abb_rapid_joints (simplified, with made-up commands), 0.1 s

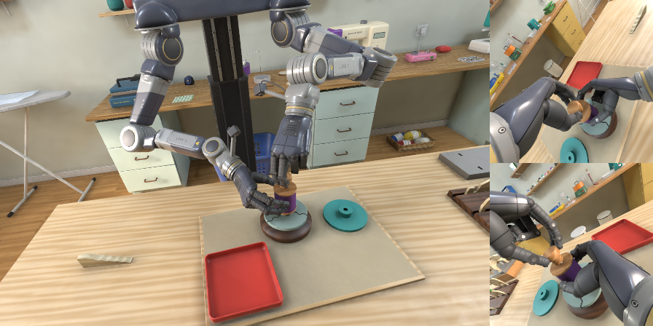R joints 53 33 -104 95 -30 -26 143, 530 27 104, 37 86 -34, 92 -40 0, 46, tips 16 17 124, 25 77 125, 6 78 125, -10 42 56, -22 41 51. L joints 31 72 -79 93 58 -67 23, 531 30 173, 0 0 -100, -79 61 0, 23, tips 21 -28 124, 23 -66 125, 5 -65 125, -10 -43 56, -22 -42 51. Torso joints 593. Base. Camera 979 -119 542, -82 11 -57, 20 97 -11
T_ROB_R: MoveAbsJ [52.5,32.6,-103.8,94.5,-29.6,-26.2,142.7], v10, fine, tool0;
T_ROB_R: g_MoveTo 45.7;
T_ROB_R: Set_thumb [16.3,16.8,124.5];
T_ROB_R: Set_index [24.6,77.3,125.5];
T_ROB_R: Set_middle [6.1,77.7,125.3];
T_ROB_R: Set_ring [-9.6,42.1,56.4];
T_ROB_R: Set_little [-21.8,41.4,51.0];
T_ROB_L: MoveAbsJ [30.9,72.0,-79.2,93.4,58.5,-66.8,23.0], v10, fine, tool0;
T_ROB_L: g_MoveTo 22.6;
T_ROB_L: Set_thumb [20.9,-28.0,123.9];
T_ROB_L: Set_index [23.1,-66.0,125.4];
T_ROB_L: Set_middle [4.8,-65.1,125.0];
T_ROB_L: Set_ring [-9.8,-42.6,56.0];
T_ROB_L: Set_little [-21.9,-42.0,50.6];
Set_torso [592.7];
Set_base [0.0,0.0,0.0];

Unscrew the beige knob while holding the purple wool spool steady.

T_ROB_R: MoveAbsJ [52.4,32.4,-103.7,94.2,-29.6,-26.3,142.7], v20, fine, tool0;
T_ROB_R: g_MoveTo 30.8;
T_ROB_R: Set_thumb [19.3,60.0,109.3];
T_ROB_R: Set_index [21.6,53.0,119.5];
T_ROB_R: Set_middle [5.2,54.5,117.4];
T_ROB_R: Set_ring [-9.8,41.9,56.5];
T_ROB_R: Set_little [-21.5,41.4,50.9];
T_ROB_L: MoveAbsJ [25.2,71.5,-79.8,96.1,42.6,-79.7,53.8], v300, fine, tool0;
T_ROB_L: g_MoveTo 7.4;
T_ROB_L: Set_thumb [20.0,-66.1,105.9];
T_ROB_L: Set_index [20.2,-43.1,116.7];
T_ROB_L: Set_middle [5.2,-45.7,115.7];
T_ROB_L: Set_ring [-9.9,-42.8,56.0];
T_ROB_L: Set_little [-21.2,-41.2,51.0];
Set_base [-0.2,0.1,0.0];
